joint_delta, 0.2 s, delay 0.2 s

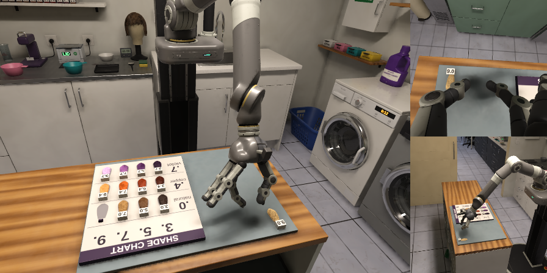R joints -18 59 -15 91 50 6 52, 776 64 107, 48 -4 -88, -1 -100 4, 33, tips 0 -29 176, 30 125 157, 0 27 178, -30 122 159. Torso joints 968. Base. Camera 1218 -208 617, -81 24 -53, 26 97 4

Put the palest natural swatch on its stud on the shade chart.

R443551518458551414552501t500500500m500500500r500503497
